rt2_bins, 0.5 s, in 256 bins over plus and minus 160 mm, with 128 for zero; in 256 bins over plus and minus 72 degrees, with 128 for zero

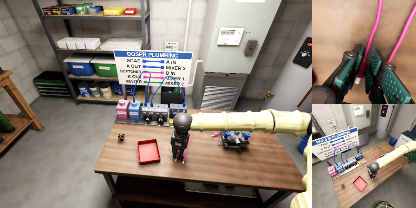R 567 -209 23, 0 0 -100, -50 -86 0, 16. Camera 135 -16 730, 76 -13 -63, -17 -98 0

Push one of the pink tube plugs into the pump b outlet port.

0 128 129 136 128 128 128 255
